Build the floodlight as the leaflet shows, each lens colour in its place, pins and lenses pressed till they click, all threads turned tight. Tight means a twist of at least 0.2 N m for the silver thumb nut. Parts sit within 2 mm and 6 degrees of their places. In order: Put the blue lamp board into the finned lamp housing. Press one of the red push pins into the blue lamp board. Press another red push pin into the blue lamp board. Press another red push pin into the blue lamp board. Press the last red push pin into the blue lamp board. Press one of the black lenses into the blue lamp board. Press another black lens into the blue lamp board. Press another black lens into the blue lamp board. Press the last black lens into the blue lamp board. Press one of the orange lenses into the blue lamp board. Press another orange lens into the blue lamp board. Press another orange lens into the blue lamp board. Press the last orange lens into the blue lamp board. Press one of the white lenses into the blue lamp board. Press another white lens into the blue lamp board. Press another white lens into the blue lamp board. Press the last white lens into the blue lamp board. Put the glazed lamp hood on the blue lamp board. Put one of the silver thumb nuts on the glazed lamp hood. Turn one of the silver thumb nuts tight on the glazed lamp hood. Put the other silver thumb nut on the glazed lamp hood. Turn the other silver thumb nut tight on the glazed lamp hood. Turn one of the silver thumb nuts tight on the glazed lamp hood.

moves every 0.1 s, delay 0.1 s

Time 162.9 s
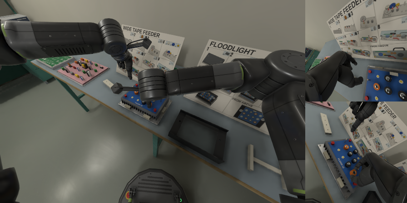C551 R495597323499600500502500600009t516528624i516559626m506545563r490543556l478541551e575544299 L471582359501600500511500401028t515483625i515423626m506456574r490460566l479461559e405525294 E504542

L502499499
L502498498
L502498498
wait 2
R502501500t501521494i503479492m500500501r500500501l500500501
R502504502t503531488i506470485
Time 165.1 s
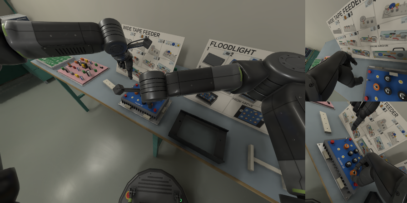C551 R496599323499600499502501600008t515529624i516558626m507545563r490543556l478541551e575545298 L471582358501600500511500401028t515483625i515423626m506456574r490460566l479461559e405525294 E504542

R500498499t501518494i503482493 L502498510
Rt500499500i500499500 L503499522e513501508
R501497499i500501500 L503500527
R501495499t501499500i500501500 L502499524
R501492499t500499500i500501500 L501499514
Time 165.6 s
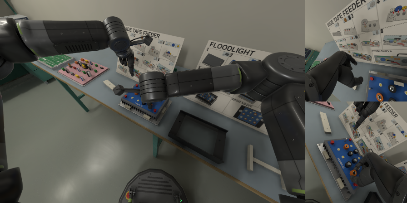C550 R496600324499600500502500600011t515526625i515561626m507545563r490543556l478541551e575546299 L472583367500600499511499401028t515483625i515423626m506456574r490460566l479461559e409526296 E504542

R501487499t500498499i500502499
R501483499t500493500i499510499m500499504r500499504l501499503 L501499499
R501479499t500489500i499515500
R500475499t500492500m500499508r500498507l501498506
R500472499t500497500
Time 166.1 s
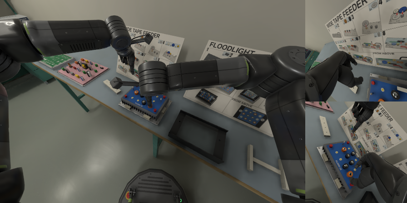C550 R496592324499600500502500600025t515518624i515572626m507544566r490542559l478540553e575542298 L472583370501600500511500401028t515483625i515423626m506456574r490460566l479461559e411527298 E504542

R501474499m500500506r500500503l500500503
R501480499r500500502l500500502
R501489499r500500502
Rm500500501l500500502
Rr500500502
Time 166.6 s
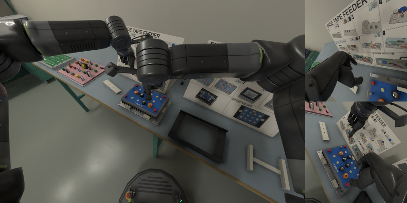C550 R496583324499600500502500600028t515517624i515576626m507544573r490541565l478539558e575536297 L472583370501600500511500401028t515483625i515423626m506456574r490460566l479461559e411527298 E504542

Rl501500501
hold
hold
hold
R500499498
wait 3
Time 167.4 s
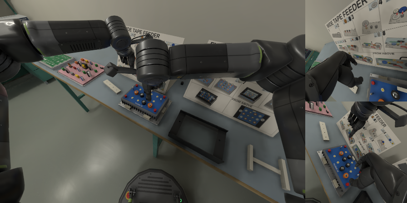C550 R496583324499600500502500600027t515517624i515576626m507543574r490541566l479539560e575536297 L472583370501600500511500401028t515483625i515423626m506456574r490460566l479461559e411527298 E504542

R501497499 L501496499
R501492499e499492498 L501491498e498505502
R501485499501500500500e499485495 L501484498e497507502
R500479498e499479493 L500479498e498505502
R500475498e499477492 L500473498501500500500e500501501
R501477498e499478493 L500477498e502498500
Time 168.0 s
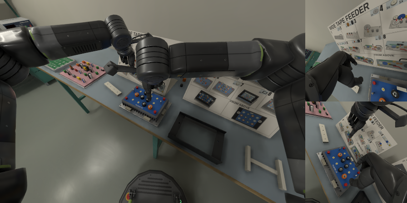C549 R496581326500600501502499600027t515517624i515576626m507543574r490541566l479539560e575535297 L473581372501600500511500401028t515483625i515423626m506456574r490460566l479461559e410532300 E504542

R501479499500500500500e499480494 L501479499e503494499
R501482499e499481494 L501483500e504492499
R501480499e499479494 L501480500e504491498
R501477499e499476493 L501477499e504489498
R501478499e499477494 L501477498e504489498
